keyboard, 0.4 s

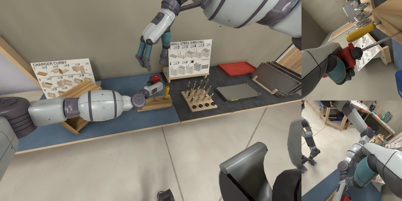R 18 219 393, 0 100 1, -83 1 -56, 46, tips 22 25 153, 30 92 154, 6 91 154. L 26 430 576, -7 1 100, -99 12 -7, 0, tips 13 -56 140, 27 -38 131, 8 -44 97. Base. Head -22 49. Camera 1430, 0 76 65, 100 0 0

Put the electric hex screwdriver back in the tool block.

L> f9
